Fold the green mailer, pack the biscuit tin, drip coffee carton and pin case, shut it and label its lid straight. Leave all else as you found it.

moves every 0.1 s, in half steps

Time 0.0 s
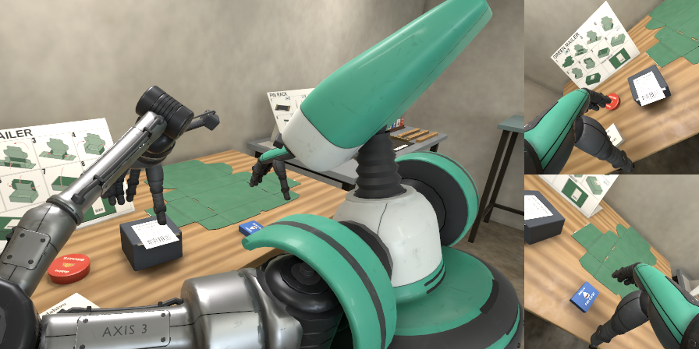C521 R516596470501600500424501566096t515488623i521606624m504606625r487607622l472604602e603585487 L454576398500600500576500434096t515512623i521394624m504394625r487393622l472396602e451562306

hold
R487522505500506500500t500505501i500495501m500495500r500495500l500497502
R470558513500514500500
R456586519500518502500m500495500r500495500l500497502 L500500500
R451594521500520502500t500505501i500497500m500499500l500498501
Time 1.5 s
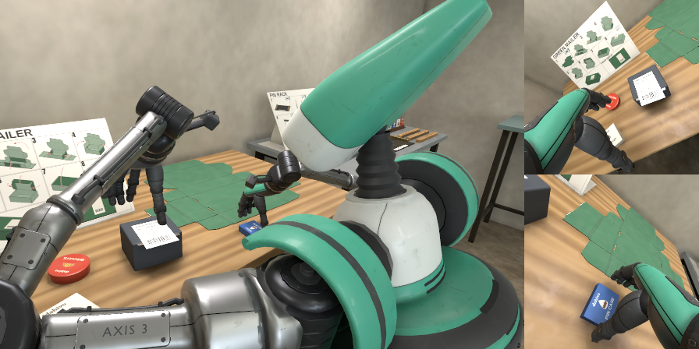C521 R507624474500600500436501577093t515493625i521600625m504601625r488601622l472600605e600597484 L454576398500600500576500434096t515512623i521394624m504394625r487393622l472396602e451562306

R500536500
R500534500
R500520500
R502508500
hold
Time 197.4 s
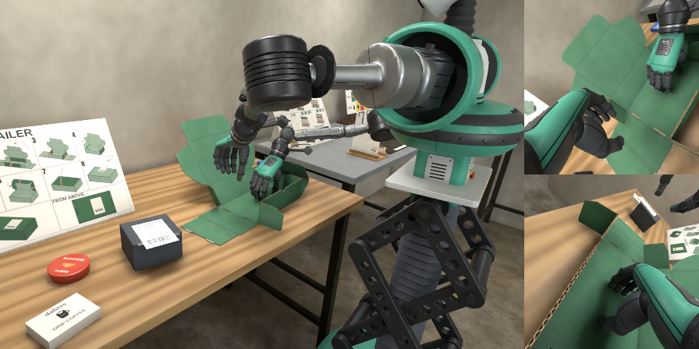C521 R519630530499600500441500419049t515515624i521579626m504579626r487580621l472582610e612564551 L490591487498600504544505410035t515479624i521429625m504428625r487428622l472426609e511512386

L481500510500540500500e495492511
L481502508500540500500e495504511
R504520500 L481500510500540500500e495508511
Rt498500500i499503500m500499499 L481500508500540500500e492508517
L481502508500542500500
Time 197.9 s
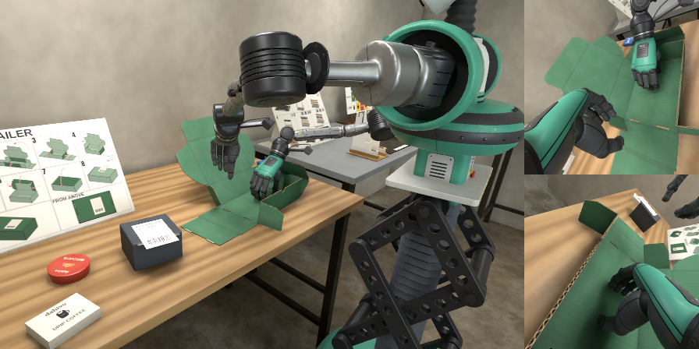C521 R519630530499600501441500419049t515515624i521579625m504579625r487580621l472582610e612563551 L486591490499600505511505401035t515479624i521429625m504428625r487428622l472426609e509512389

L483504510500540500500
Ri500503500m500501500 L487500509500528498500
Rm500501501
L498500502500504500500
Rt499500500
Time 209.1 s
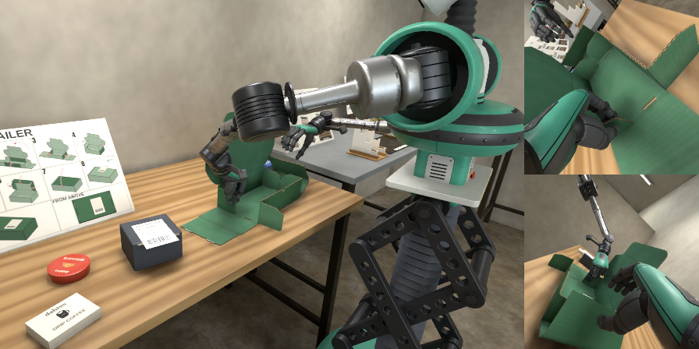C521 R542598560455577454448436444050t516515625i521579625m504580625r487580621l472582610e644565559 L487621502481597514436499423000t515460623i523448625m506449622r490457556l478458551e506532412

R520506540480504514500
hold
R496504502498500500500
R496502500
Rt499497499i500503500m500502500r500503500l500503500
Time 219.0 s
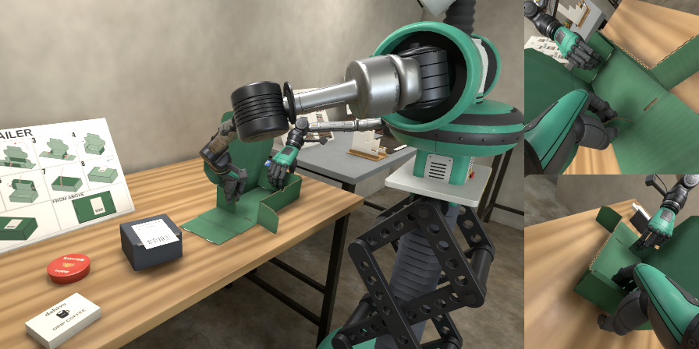C521 R534625547497600495444495417049t515515625i521580626m504579626r487579622l472580609e626561560 L486621502480597514436499423000t515460623i523448625m506449623r490457556l478458551e506532412

R501502506500502500500t500505500r500495500l500494500 L502516498
R501500506498502502500t500504500r500498500l500494500 L502520496
R501500506t500504500r500499500l500494500 L502520496
R501502506t500504500l500494500
R501502506t500504500l501500500
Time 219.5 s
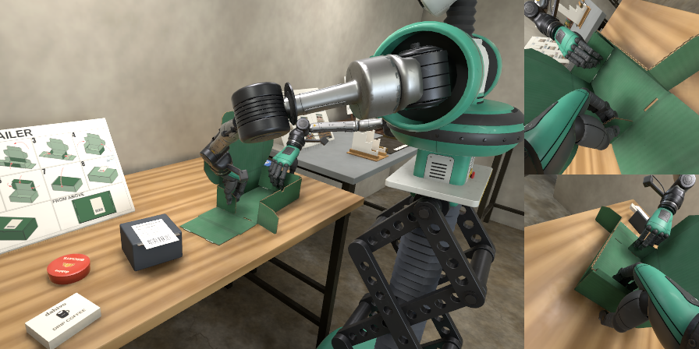C521 R535625547496600495444493418042t515522625i521579626m504579626r487577622l472571609e627561560 L486621502480597515437499423000t515460623i523448625m506449622r490457556l478458551e506533412

R501502508498500500500t500504500
R501502508498502502500t500504500
R501500506498502502500t500504500
R501500506t500504500
R501500508498500500500t500504500l500499500
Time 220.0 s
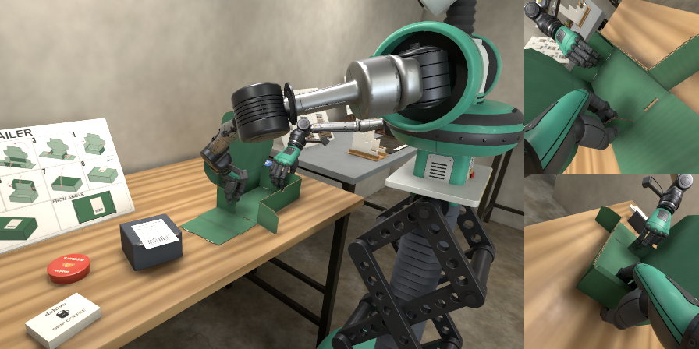C521 R535625548495600493443492418036t516528625i521579626m504579626r487577622l473574609e627562560 L486621502480597515437499423000t515460623i523448625m506449622r490457556l478458551e506533412

Rt499504500l500499500
R501500508498502502500t499504500l500499500
R501500508t500503500l500499500
R501500508498502502500t500504500l500499500
R499500506t500504500i500501500l500499500
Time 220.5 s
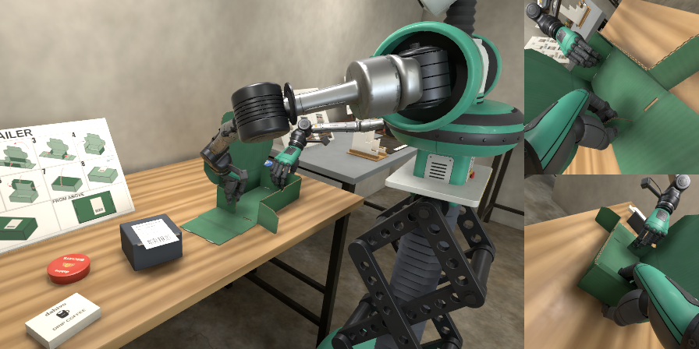C521 R536625550494600492443490418031t515533625i521579626m504579626r487577622l472575609e628562560 L486621502480597515437499423000t515460623i523448625m506449622r490457556l478458551e506533412

Rt500504500l500499500
Rt500504500l500499500
Rt500504500l500499500
Rt500504500
Rt500504500
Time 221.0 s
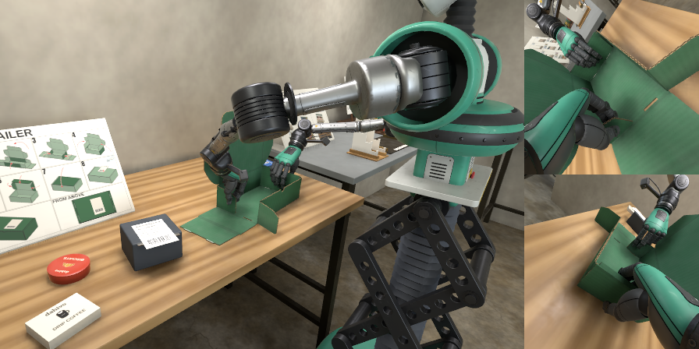C521 R536625550494599492443490418025t515539625i521580626m504579626r487577622l472576609e628562560 L486621502480597515437499423000t515460623i523448625m506449622r490457556l478458551e506533412

Rt500503499i500498500m500498500l500499500
Rt501514495i500491499m500494499r500497499
Rt503527486i500482497m500490498r500495499l500498500
Rt506537476i499476494m500486496r501493498l500497500
Rt505529480r501493499l500497500
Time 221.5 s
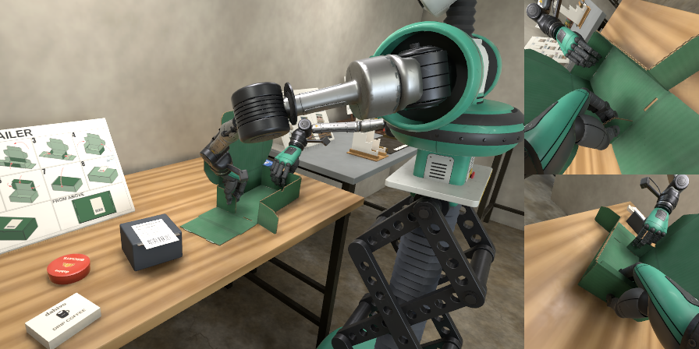C521 R536625550494600492443490419004t516553620i521571625m504572625r487574621l472575609e628562560 L486621502480597515437499423000t515460623i523448625m506449622r490457556l478458551e506533412

Rt505528482i499481495m500490497r500494499l500496500
hold
Rr500495499
Rt505528481l501497500
Ri500481494r501495499
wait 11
R498506502496502504500t503522487i499485496m501493498r500496499l500498500
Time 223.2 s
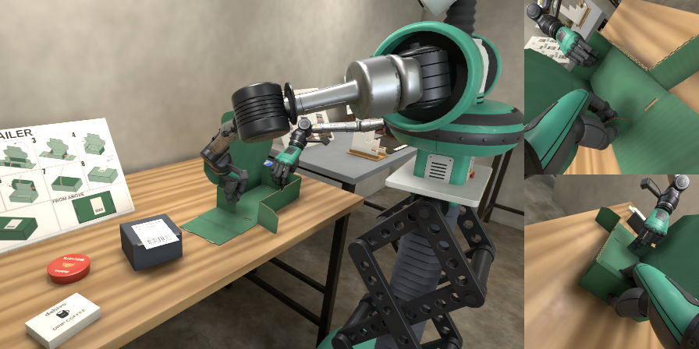C521 R536625550494600492443490418003t516553620i521570625m504571624r488572621l473573609e628562560 L486621502480597515437499423000t515460623i523448625m506449622r490457556l478458551e506533412

R498510502491502507500t502518490i499488497m501494499
R498512502489502507500t502515492i499489497m501495498r500497500
R498514502487502507500t501513494i500491498m500496499
R498518502487502507500t501512494i500492498m500497499l500498500
R498520502489502507500t501511495i500494499m500498500
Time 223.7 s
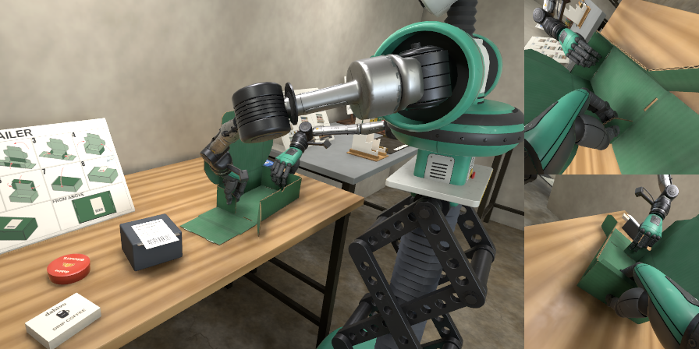C521 R536626550488598484445480419004t516551621i521570625m504571625r488571622l473575609e628563559 L486621502480597515437499423000t515460623i523448625m506449622r490457556l478458551e506533412

R498524502491504505500t500511495
R498528502t500510496i500495499m500499500
R498532502496504500500t501512494i499494499m500498499r500497499l500497501
R498536502l500497501
R500540502l500498500
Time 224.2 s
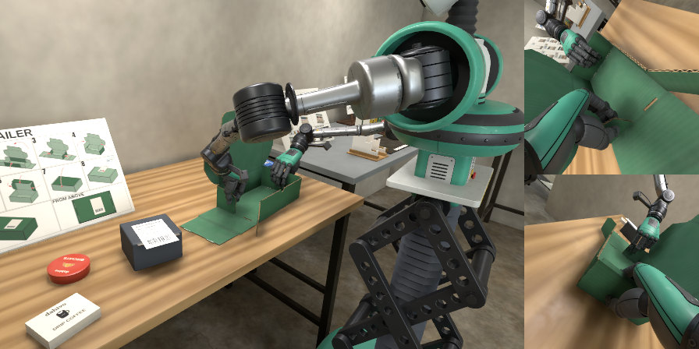C521 R536627550486597482446477419005t517550621i521570625m504570624r488570621l473577609e628564558 L486621502480597515437499423000t515460623i523448625m506449622r490457556l478458551e506533412

R500544502t500512495i500495499l500498500
R500546502
R500550502l499497501
hold
hold
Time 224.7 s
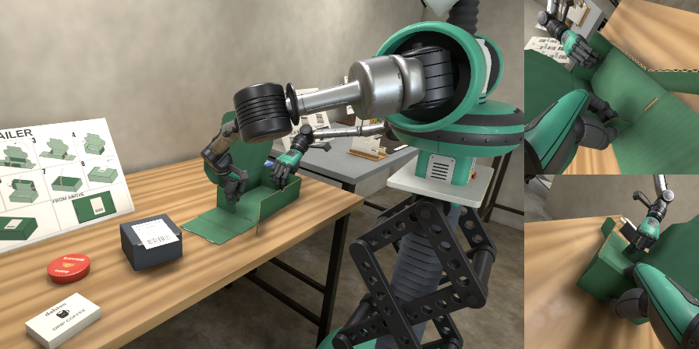C521 R535628550484597481446476419005t517549622i521570624m504569624r488569621l473579609e627564558 L486621502479597515437499423000t515460623i523448625m506449623r490457556l478458551e506533412

Rr500499500l500497500
hold
hold
R502536500t500510496i500496500l499498501
R502526500t500503499i500499500l500499500
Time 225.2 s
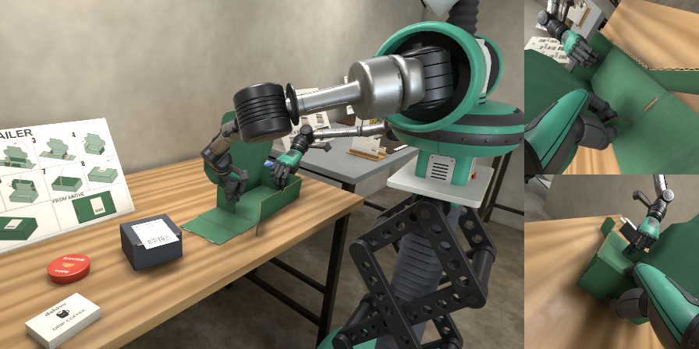C521 R535628550484597482446476420006t517549622i521570624m504569624r488570621l473579608e628564558 L486621502479597515437499423000t515460623i523448625m506449622r490457556l478458551e506533412

R502516500t500499500i500501500m500501500r500501500l500501500
R502508500t500499500i500501500m500502500l500501500
R500506500t500498500i500502500m500502500r500502500l500502500
R498506500t500498500i500502500m500502500r500502500l500502500
R498506498t500492500i500506500m500505500r500506500l500504500
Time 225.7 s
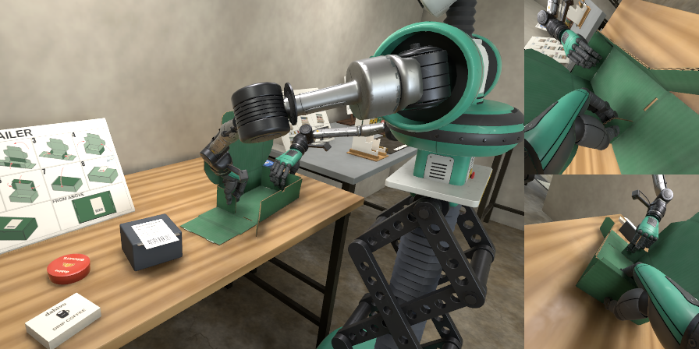C521 R535627549486597481445476420012t517545622i521572624m504572624r488572621l474582608e628564558 L486621502480597515437499423000t515460623i523448625m506449622r490457556l478458551e506533412

R498504498t499481501i500509501m500506501r500508500l500502501
R498504498t499476501m500506501r500507500
R496502498t498484502i500503501m500505501r500502500l499501501
R496500498t499493501i500499500r500498500
R496496496i500496500r500496500
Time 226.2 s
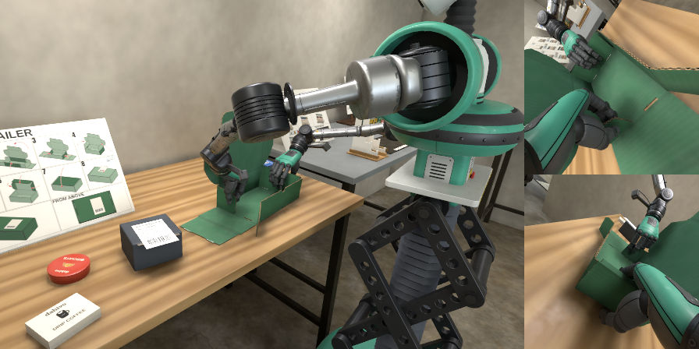C521 R535627549486597480444476421043t515523624i521580625m504581626r488579621l473586609e628564558 L486621502480597515437499423000t515460623i523448625m506449622r490457556l478458551e506533412

R496494496i500496500m500499500
R496494498m500497500r500497500l500498500
R496494498m500496500
R496492498m500495500r500498500l500497500
Rm500495500l500496500
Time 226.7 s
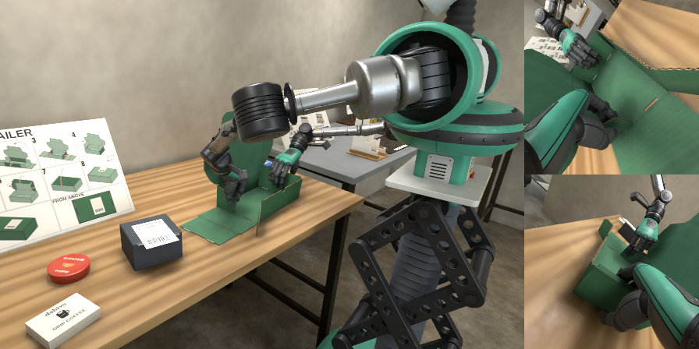C521 R534625547486597480444476421039t515523624i521577625m504577626r488576621l472584609e628564558 L486621502480597515437499423000t515460623i523448625m506449622r490457556l478458551e506533412

Rm500495500l500496500
R498502502i500499500r500501500l500495500
Ri500497500m500496499l500495500
Ri500496500r499500500l500495500
Ri500496500m499497499r500498500l500496500
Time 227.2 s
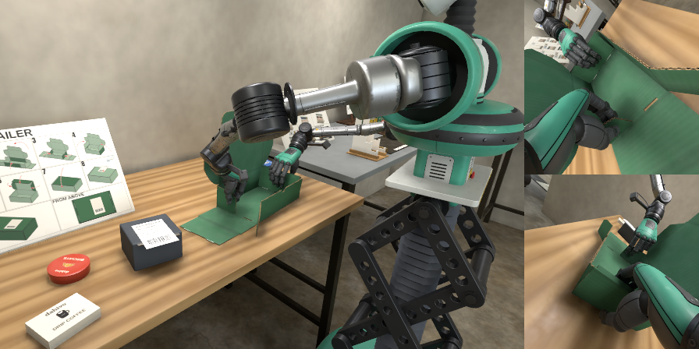C521 R534625547486597480444476421036t515523624i521574625m504574626r488576622l472576609e628564558 L486621502480597515437499423000t515460623i523448625m506449622r490457556l478458551e506533412

R498502502i500497500m499497499r500496500l500497500
Ri500497500r500496500
Rr500497500
R498502502
Ri499498500
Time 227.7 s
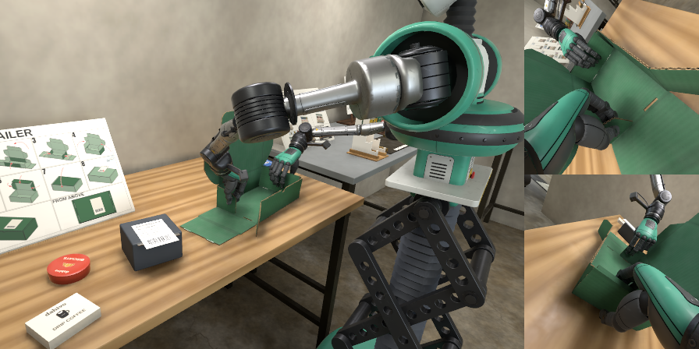C521 R534625547486597480444476421033t515523624i521571626m503572625r487572622l472573609e628564558 L486621502480597515437499423000t515460623i523448625m506449622r490457556l478458551e506533412

hold
Rm501499500
Rt500505500m501500500r500495500l500495500
R498502504502500498500
R500502504504500496500i500499500m500501500r500499500l500495500
R500500504507500495500t500504500r500501500l500495500
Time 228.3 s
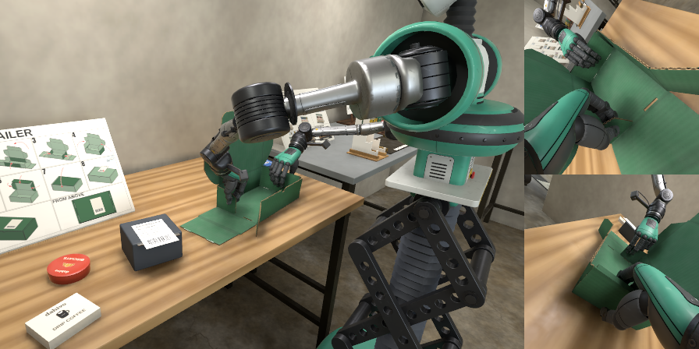C521 R534625548487597482444478420028t515528624i520570626m504572625r487569622l472569609e628563559 L486621502480597515437499423000t515460623i523448625m506449622r490457556l478458551e506533412

R499500506507500495500t500504500l500499500
R499502506504500496500t500504500
R499502506504500496500t500504500
R500502504504502496500t500504500
R500502504504502496500t499504500
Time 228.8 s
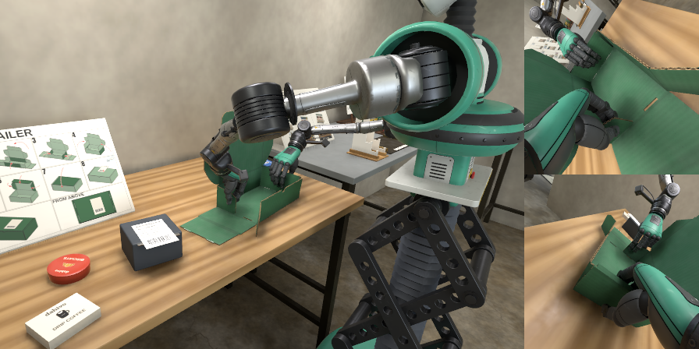C521 R534625549490599487444483419023t516533624i521571626m504572625r487571622l473570610e628562560 L486621502480597515437499423000t515460623i523448625m506449622r490457556l478458551e506533412

R501502506504500496500t499504500
R501502506507500495500t500504500
R499502506t500504500
R499502506504502496500t500504500
R499502506504502496500t500504500
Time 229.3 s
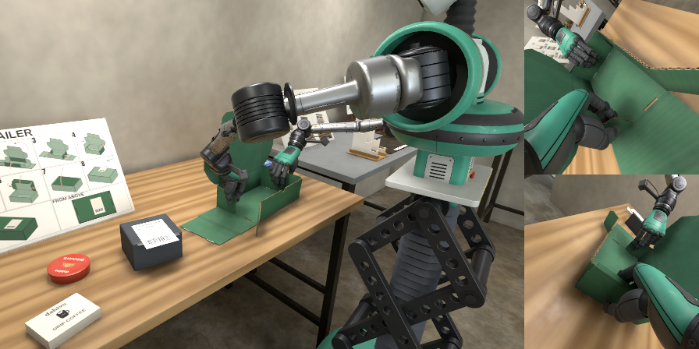C521 R535625549493599491443489419018t515539624i521571626m504572625r487571622l473570610e627562560 L486621502480597515437499423000t515460623i523448625m506449622r490457556l478458551e506533412

R499502506504500496500t500504500l500499500
Rt500503499i500496499m500499500r500499500
Rt502515493i500488497m500495499r500497499
Rt504528484i500480494m500491497r500495499l499498499
Rt505534477i499476491m500489496r501494498l499497499
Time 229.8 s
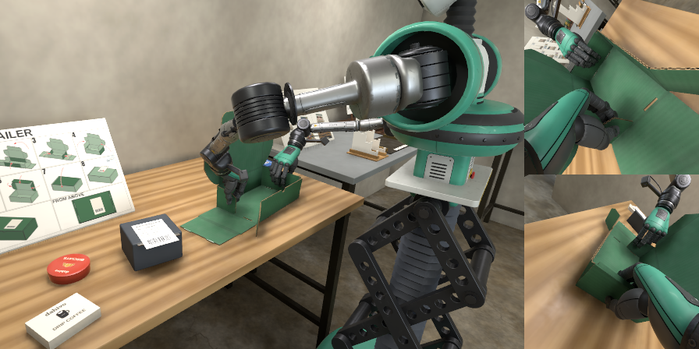C521 R535625550495600493443491418004t516549621i521568625m504569624r487569621l473570609e627561561 L486621502480597515437499423000t515460623i523448625m506449622r490457556l478458551e506533412

Rt505529480r501494499
Rt503523486i499480493m500493498r501495499l500497500
Rt503519490i500483495m500495499r500496499
Rt502516492i501485496m500496499
Rt502514493i500486496m500497499
Rt502513493i500487496r500497499
Rt502512494m501498499
Rt501511495i500488497l500498500
Rt501510495i500489497r500498500 Lt503479491i498511495m499509496
L502518496t499500500i500501500m500501500
Rm500498500 Lt500501500i500499500m500499500
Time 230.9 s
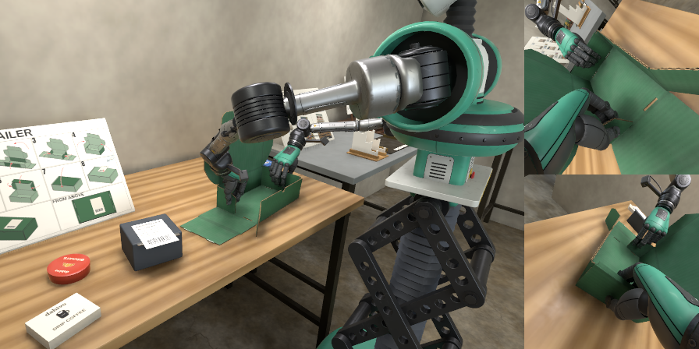C521 R535625550495600493443491418004t516548621i521567625m505569624r487569622l473569609e627561561 L487622502480597515437499423000t514462624i524448625m505449623r490457556l478458551e506533412

R500500502t501510496 L500516496t500501500i500498500m501498500
Rr500497499 L500506500t501500499i500497500m500498500
Rt501510496i499490498 L500498502t501501499i500497500m500497500
L500496502t501508500i500490500m500489501r500501504l500501503
L500496500t501516501i500485500m500483502
